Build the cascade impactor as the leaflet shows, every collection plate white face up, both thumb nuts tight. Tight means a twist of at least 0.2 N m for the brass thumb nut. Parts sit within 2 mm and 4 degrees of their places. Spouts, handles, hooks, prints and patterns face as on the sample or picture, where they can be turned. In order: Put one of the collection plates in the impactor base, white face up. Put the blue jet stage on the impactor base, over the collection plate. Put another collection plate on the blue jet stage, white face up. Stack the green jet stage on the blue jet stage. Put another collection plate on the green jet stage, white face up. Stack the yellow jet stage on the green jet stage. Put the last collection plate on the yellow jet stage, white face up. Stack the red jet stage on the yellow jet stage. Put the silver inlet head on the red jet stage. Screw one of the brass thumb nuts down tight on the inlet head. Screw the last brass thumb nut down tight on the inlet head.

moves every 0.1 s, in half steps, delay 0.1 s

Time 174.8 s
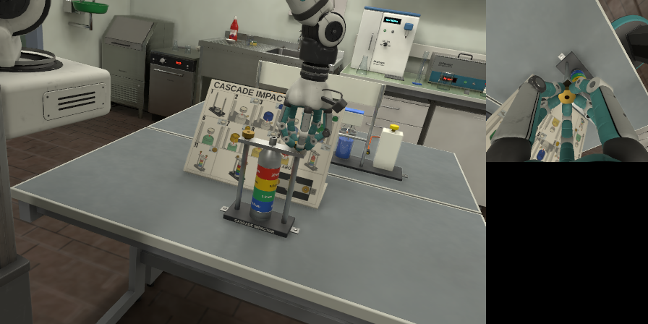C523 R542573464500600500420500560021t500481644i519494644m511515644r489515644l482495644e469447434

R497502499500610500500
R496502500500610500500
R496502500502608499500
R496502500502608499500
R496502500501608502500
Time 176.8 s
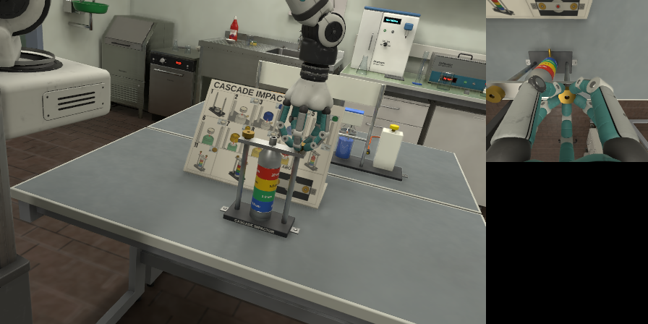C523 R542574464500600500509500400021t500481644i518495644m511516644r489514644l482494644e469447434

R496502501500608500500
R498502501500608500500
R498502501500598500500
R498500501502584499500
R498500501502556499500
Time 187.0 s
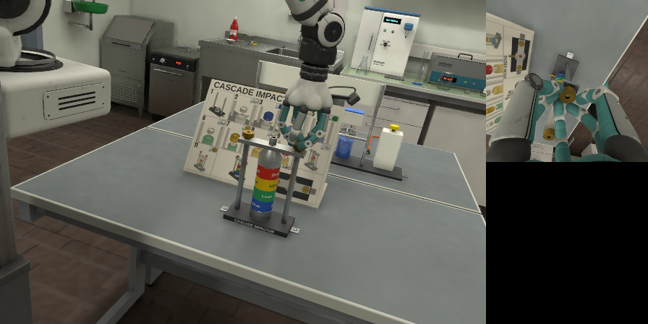C523 R542574465500600500425500433026t500477642i518515638m494520638r480502640l487483642e469447434

R497498499500410500500t500502500m502501501l499501500
R499498498500398500500t500503500m500500501
R499500498500396500500t500503500l501500500
R499500498500396500500m499499500l502499500
R497498499500396500500
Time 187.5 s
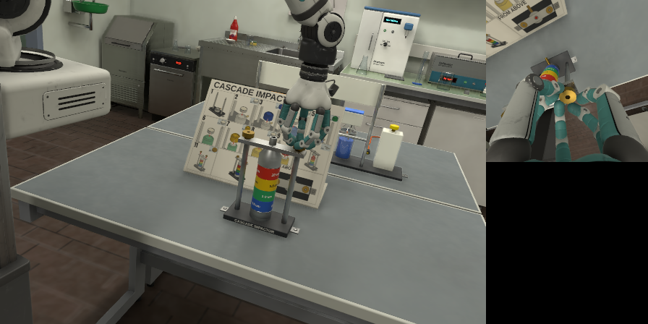C523 R542574465500600500506500400025t500479643i518514638m495521639r480504640l486484642e469447434

R499498498500394500500t500502500r502501501l502499500
R499498498500394500500
R499498498500396500500
R500498500500396500500t500501499
R500500500500396500500
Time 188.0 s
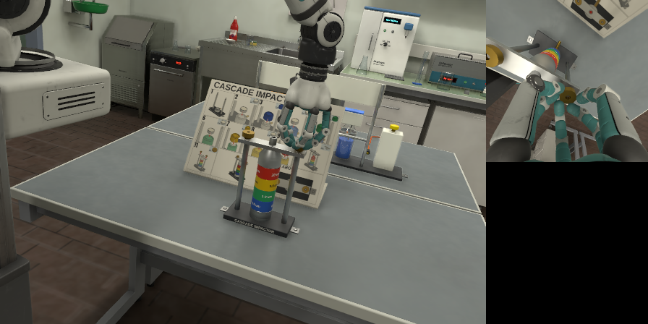C523 R542574464500600500586500449025t500480643i518514638m494521639r480504641l487484642e469447434

R500500500500396500500m502499500
R500500500500396500500r503501500
R500498500500396500500m502499501
R498498501500394500500m502499501r504501500
R498500501501394502500
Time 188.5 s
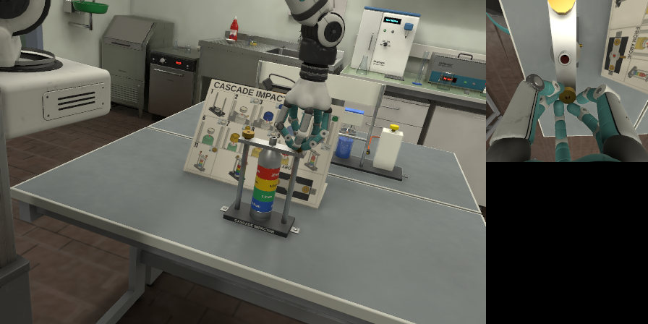C523 R542574464500600500591500541025t500479643i518514638m495520639r480503640l487484642e469447434

R498500501501396502500
R497500503500396500500
R496500501500396500500r504502501
R496500501500396500500t500502499
R496500501500396500500
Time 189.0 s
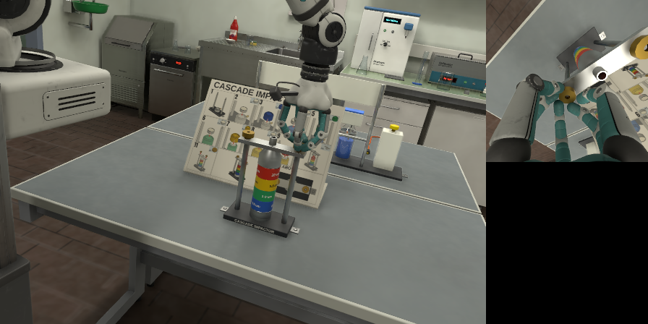C523 R542574464500600500518500598025t500479643i518514638m495520639r481503641l487483642e469447434

R494500502500394500500m501500501
R494500500500394500500t500503499
R494500500500396500500r504503500
R494500500500396500500
R495500498500396500500t500504498
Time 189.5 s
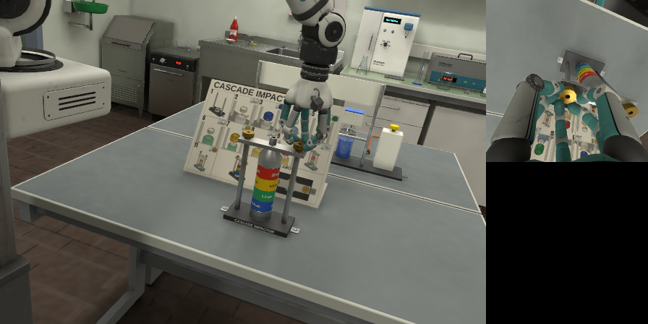C523 R543573465501600500429500571024t500479643i518514638m496520640r482503640l487483642e469447434

R495500498500400500500
R495500498500412500500m500500499
R495500498500434500500t500504497
R495500498498466501500m499500499
Rt500505497
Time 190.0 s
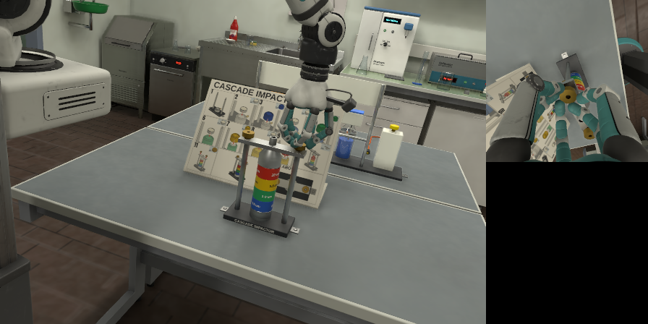C523 R542573465501600500401500511024t500480642i518514638m496521639r482504640l487484642e469447434

Rt500505498
Rm499499499
Rt500493504i502479508m518497507r505516506l493509504
Rt500491504i500480508m517495507l495510504
R495500498500504500500t500495503i500483505m515496505r506510504l495509502
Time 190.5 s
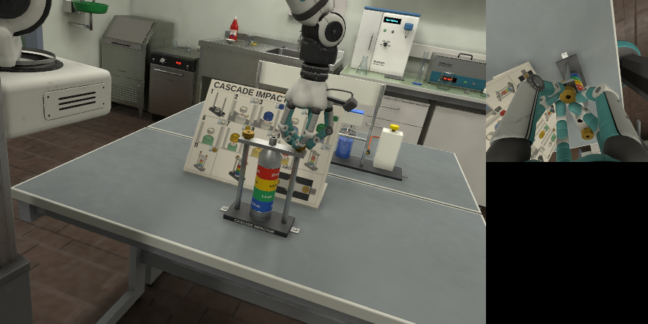C523 R542573465500600500401500510028t500476645i521502645m506520644r485514645l482490645e469447434

Rt500512494i481497490m496483491r514488490l516510489
Rt500526485i467507475m482473476r521472476l531513475
Rt500528481i462509467m479469468r523469468l537514467
R499498498500512500500t500524483i462509468m479470470r521470470
R499496498502536499500t500524484i463508469m480471471l535514469
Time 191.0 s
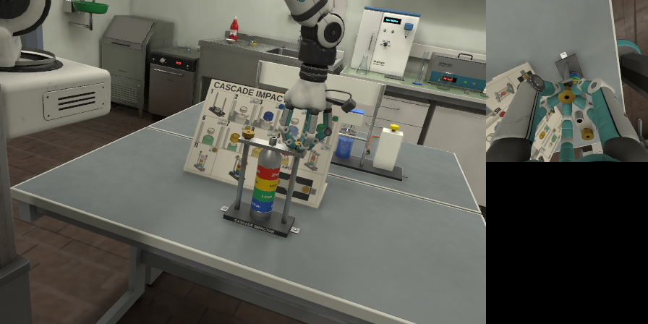C523 R542574464500600500401500515021t500480643i519498644m510515643r490514644l483492644e469447434

R499496498502564499500t500522485i464507471m481472473r520472472l534514471
R499496498500586500500t500517490i470505479m485477481r516477480l528513479
R499496498500600500500i471504480m485477482r516477481l527513480
R497496499500604500500t500519488i467506476m483474478r518474477l530514476
R497496499500604500500t500524484i463507469m480471471r521470470l535515469
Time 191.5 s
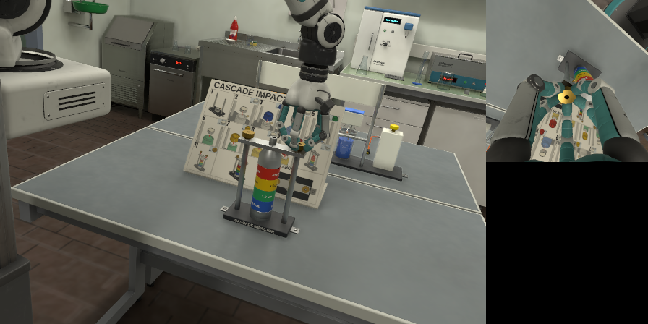C523 R542574465500600500440500580021t500479643i519497644m510515644r490514644l482493644e469447434

R497498499501604502500
R497496497500604500500
R497496497500604500500i463508470m480471472
R497496497500604500500
R495496498501606502500
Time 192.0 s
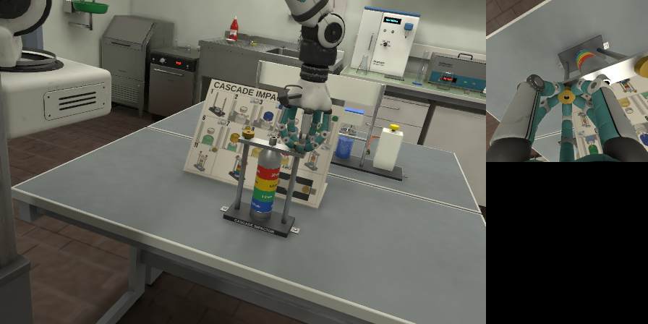C523 R542574465500600500531500595021t500480643i519498644m509515643r490514644l482493644e469447434

R495496498500606500500
R495496498500604500500
R495496498500604500500
R496496500501604502500i463506471m481470472l535516469
R494496500500604500500
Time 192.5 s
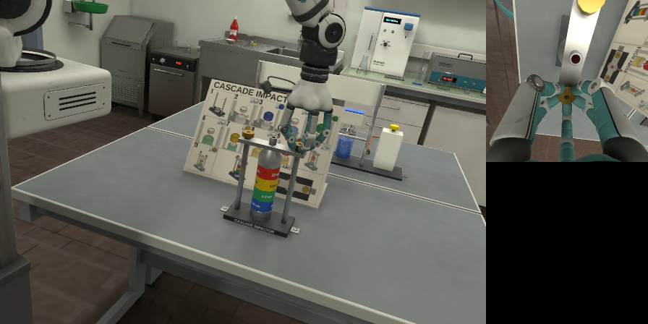C523 R543574464500600500596500528021t500480643i519498644m509515643r490514644l482493644e469447434

R494496500502604499500
R494496500502604499500
R494496500500606500500
R494496502500606500500
R494496502500604500500
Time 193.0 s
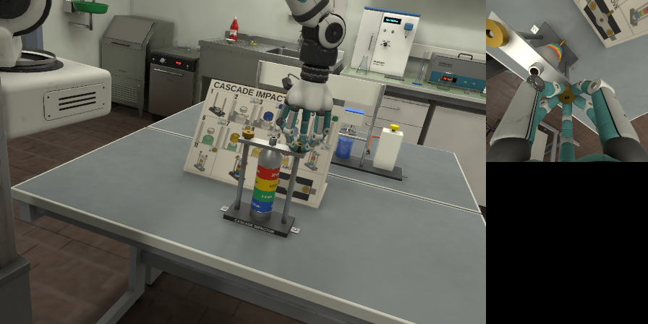C523 R542574464500600500577500437021t500480643i519498644m510515644r490514644l482493644e469447434

R494496502502604499500
R496496501502604499500
R497496503500604500500
R497496503500604500500
R497496503500604500500t500523485i463507470l535516469
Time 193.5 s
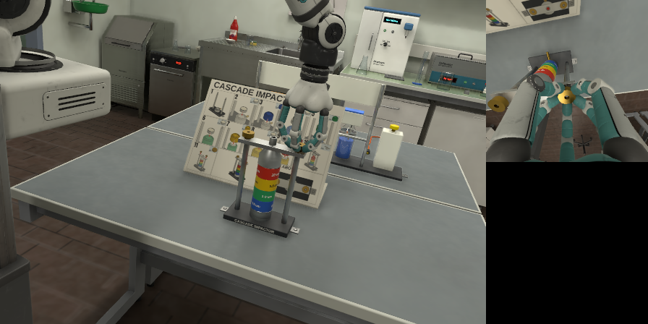C523 R542574464500600500492500400021t500480643i519498644m510515644r490515644l482493644e469447434

R497496503500606500500
R497496503499604498500
R499496503501592497500
R499496503502576499500
R499496503500546500500r520469470
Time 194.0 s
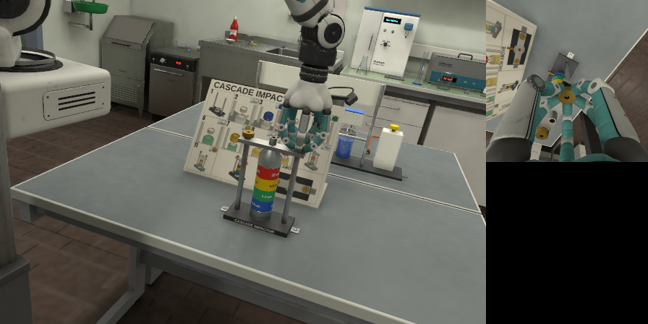C523 R542574464500600500419500442021t500480643i519498644m510515644r490514644l483493644e469447434

R498496501500518500500
hold
hold
R498496501499500498500t500513493i477504486m488482487r512481486l522510485
Rt500501499i497501499m499498499r501498499l502501499
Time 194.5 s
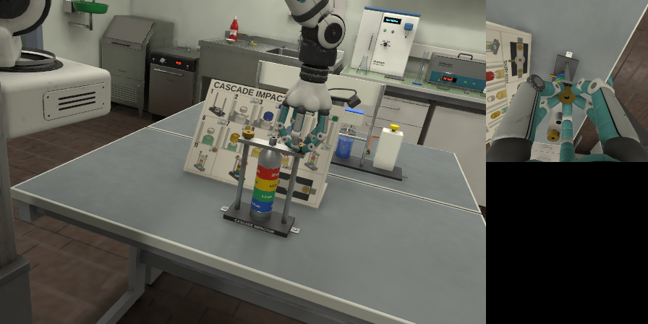C523 R542574464500600500414500449021t500480643i519498644m510515644r490514644l482493644e469447434

R498496501500500500500t500499500i501500500m501500500r500501500l499500500
hold
R500498500t500500499m500500499r500500499
Rt500499499i500500499l500500499
Rt500496500i502499499m501502499r498502499l497499500
R497498499502496499500i502498499
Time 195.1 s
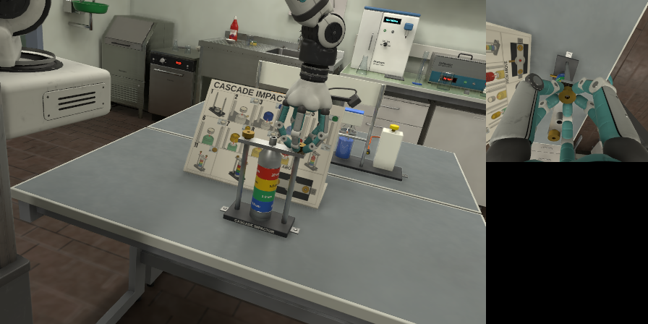C523 R542574464500600500414500449027t500477643i522498645m512518644r489517644l480493645e469447434

R497498499502492499500t500498500l497499500
R497498499500486500500t500501500i501499500
R499498498500468500500t500502500
R499498498500448500500t500499502i503498502m503503502r497504502l496499501
R497498499500424500500t500497502i503497502l496499501
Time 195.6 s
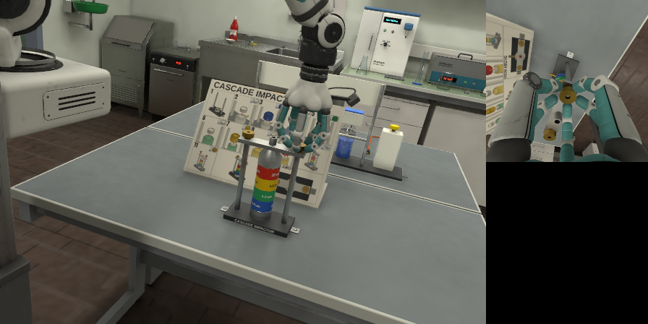C523 R542574465500600500425500434031t500476643i524496644m513519644r487519644l477492645e469447434

R497498499500406500500m503503502r497504502
R497498499499398498500t500497501i502497501m502503501r497503501l497500501
R497496499499396498500t500497501i502498501m502503501r498502501l497500501
R497496499500396500500i502498501m502502501r498502501
R497498499501396502500t500498501
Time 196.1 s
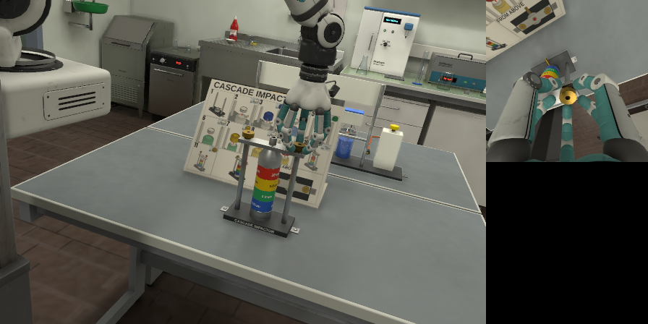C523 R542574465500600500503500400042t500471646i528492646m517524646r483524646l472491646e469447434

R499498498500396500500
R499498498500396500500i501499500
R497498499500396500500
R497498499500396500500
R497498499500396500500
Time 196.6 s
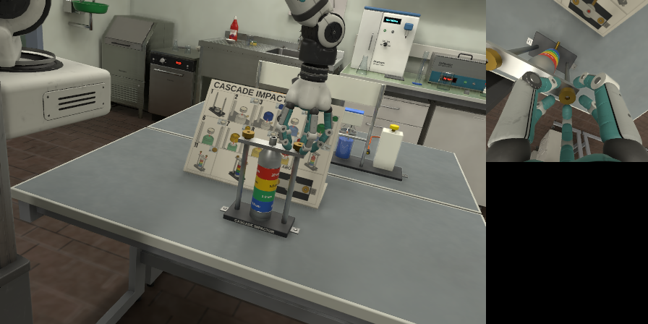C523 R542574465500600500584500445044t500470647i529491647m517524647r483524646l472491646e469447434

R499498498500396500500
R499498498500396500500
R497496499500396500500
R497496499500396500500
R497498499500396500500
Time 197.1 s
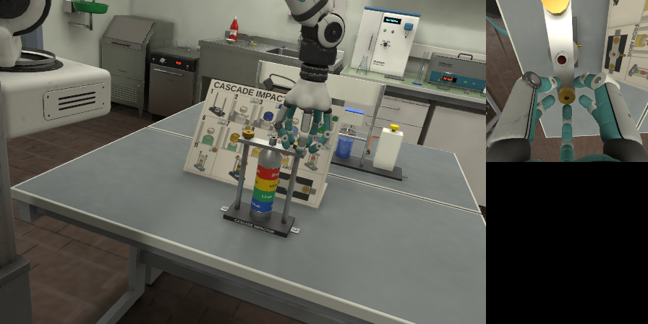C523 R542574465500600500593500538044t500470647i529491647m517524647r483524646l472491646e469447434

R499498498500396500500
R499498498500396500500
R497498499500396500500
R497498499500396500500
R497498499500396500500
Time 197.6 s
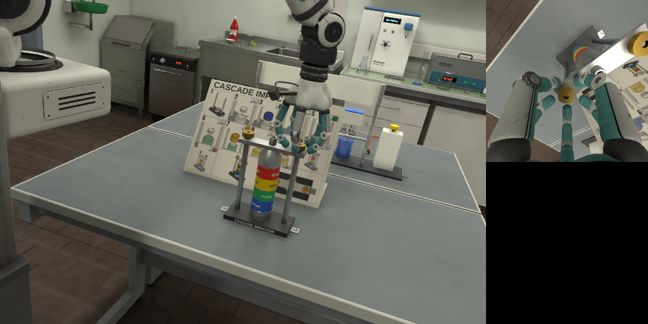C523 R542574465500600500522500598044t500470647i529491647m517524647r483524646l472491646e469447434

R497498499500396500500
R497498499500396500500
R499496498500396500500
R499496498500406500500
R497498499500422500500
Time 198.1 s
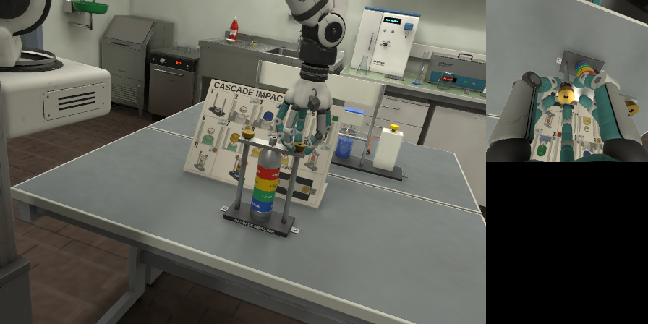C523 R542573464500600500433500574044t500470647i529491647m517524647r483524646l472491646e469447434

R497498499502450499500
hold
hold
hold
Rt500503500i497501500m498498500r501498500l502501500
R497498499500502500500t500506500i494502500m496495500r503495500l505502500
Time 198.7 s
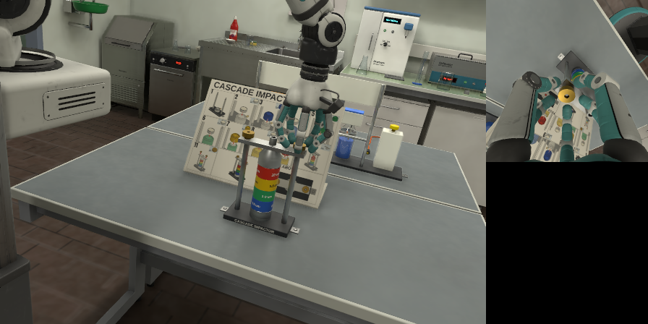C523 R542573465500600501414500551044t500470647i529491647m517524647r483524646l472491646e469447434

Rt500509500i491503500m494492500r505492500l508503500
Rt500505500i495502500m497496500r503496500l506502500
Rt500505500i495502500m497495500r503496500l504501500
Rt500501500i498501500m499499500
Rt500507496i490503495m494491495r506492495l509503496
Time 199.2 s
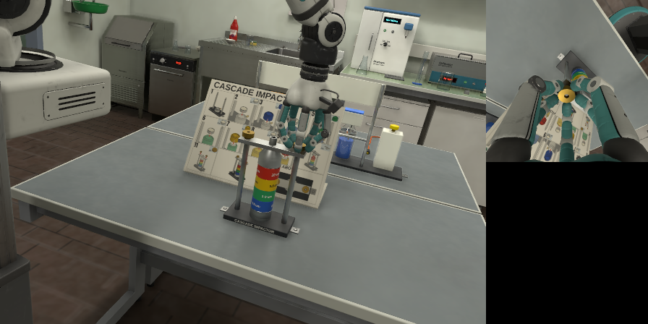C523 R542573464500600500415500552028t500478647i522493647m513517647r487518647l479493646e469447434

R497498499499506498500t500515491i479506487m487483487r512483488l520506488
R497498499499530498500t500517490i477507485m486481485r513482486l522507486
R497496499500556500500i479506487m487482487r512483488
R497496499500580500500t500514493i481505489m489484489r510485490l518506490
R497496499500596500500t500515492i480505488m488484488r510484489l519506488
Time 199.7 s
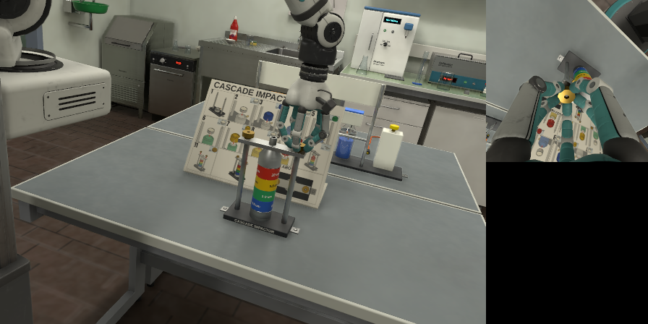C523 R542574464500600500433500574022t500480646i519494645m511515645r489515645l481494645e469447434

R497496499500602500500t500517491i477506486m486481486r512482487l522507486
R497496499500604500500t500519488i475507483m485479483r514479484l525508483
R497496499500606500500t500521487i472508481m484477481r515477482l527509481
R497496499500606500500
R497496499502604499500
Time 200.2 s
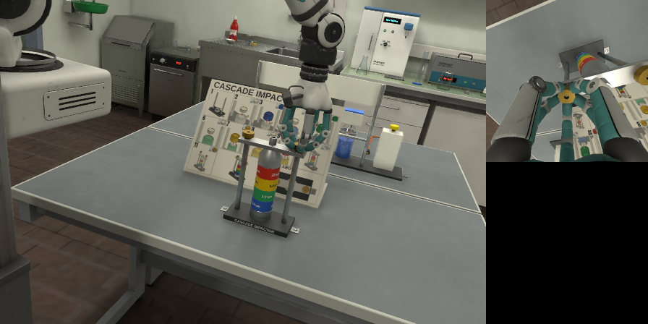C523 R542574465500600500521500598022t500480645i519495645m510515645r489515645l481494645e469447434

R497496499502604499500
R496496500500604500500
R496496500500604500500
R496496500500604500500
R496496500500606500500
